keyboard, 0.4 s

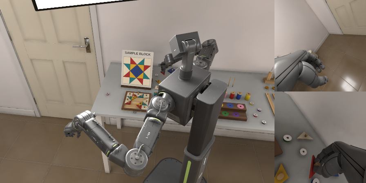R 204 1133 1582, 0 100 1, -19 0 98, 5, tips 13 29 105, 20 48 106, 6 46 106, -8 34 51, -18 33 47. L -324 952 776, 0 100 0, 89 1 -45, 17, tips 13 -25 104, 20 -54 105, 5 -54 105, -8 -33 56, -18 -33 50. Base. Camera 1200, -1 65 76, 100 1 0

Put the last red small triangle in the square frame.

R> a11 r13 s58 q16 x5 thumb -1 1 -1 index 0 -1 0 middle 0 -1 -1 ring 0 1 -2 little 0 1 -2
